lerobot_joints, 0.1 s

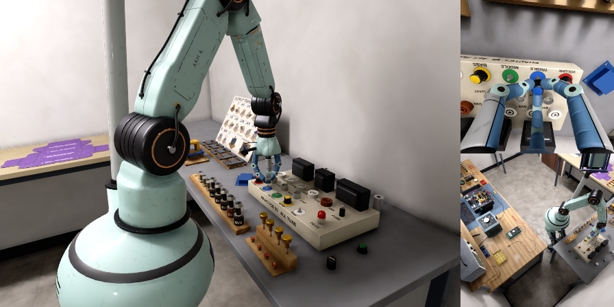R joints -23 23 123 -7 27 -36, 356 155 97, 0 0 -100, 43 90 0, 15, tips 0 -14 146, 13 7 146, -15 9 146. Torso joints 284. Base. Camera -104 -574 493, 39 86 -33, 90 -43 -5
{"j1.pos": -22.7, "j2.pos": 22.7, "j3.pos": 123.3, "j4.pos": -6.5, "j5.pos": 27.3, "j6.pos": -36.1, "grip.pos": 10, "thumb_x.pos": 0.0, "thumb_y.pos": -13.7, "thumb_z.pos": 146.0, "index_x.pos": 12.9, "index_y.pos": 7.0, "index_z.pos": 145.9, "middle_x.pos": -15.1, "middle_y.pos": 8.8, "middle_z.pos": 146.1, "t1.pos": 284.4, "forward.pos": 0.0, "left.pos": 0.0, "turn_left.pos": 0.0}

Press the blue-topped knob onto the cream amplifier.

{"j1.pos": -22.7, "j2.pos": 22.8, "j3.pos": 123.2, "j4.pos": -6.6, "j5.pos": 27.5, "j6.pos": -36.2, "grip.pos": 0, "thumb_x.pos": 0.0, "thumb_y.pos": 1.6, "thumb_z.pos": 137.8, "index_x.pos": -5.9, "index_y.pos": -2.2, "index_z.pos": 134.0, "middle_x.pos": 4.6, "middle_y.pos": -2.8, "middle_z.pos": 133.7, "t1.pos": 284.5, "forward.pos": -0.1, "left.pos": 0.1, "turn_left.pos": 0.0}
